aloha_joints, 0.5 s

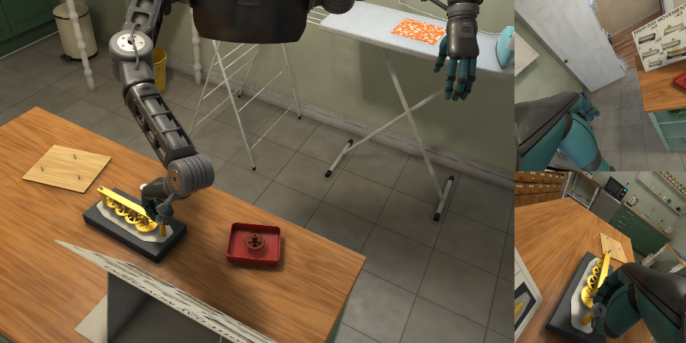R joints 80 8 -99 43 -101 111 -18, 604 -181 102, 0 0 -100, -60 -80 -1, 18, tips 13 32 124, 24 63 124, 6 65 126, -10 40 64. L joints 55 121 -44 128 103 -55 17, 381 467 378, 0 0 -100, -100 0 0, 96, tips 15 12 123, 21 -106 124, 4 -106 125, -13 -107 122. Torso joints 496. Base. Camera 1291 44 906, -73 0 -68, -3 100 3
[0.965, 2.118, -0.769, 2.227, 1.796, -0.966, 0.290, 1.00, 0.015, 0.012, 0.123, 0.021, -0.106, 0.124, 0.004, -0.106, 0.125, -0.013, -0.107, 0.122, 1.389, 0.140, -1.725, 0.753, -1.757, 1.929, -0.314, 0.18, 0.013, 0.032, 0.124, 0.024, 0.063, 0.124, 0.006, 0.065, 0.126, -0.010, 0.040, 0.064, 0.496, 0.000, 0.000, 0.000]

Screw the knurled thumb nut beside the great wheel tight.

[0.967, 2.119, -0.771, 2.227, 1.798, -0.966, 0.287, 1.00, 0.015, 0.012, 0.123, 0.021, -0.106, 0.124, 0.004, -0.106, 0.125, -0.013, -0.107, 0.122, 1.362, 0.041, -1.672, 0.491, -1.687, 1.973, -0.190, 0.03, 0.019, 0.053, 0.116, 0.022, 0.054, 0.122, 0.005, 0.052, 0.120, -0.010, 0.041, 0.058, 0.496, 0.000, 0.000, 0.000]
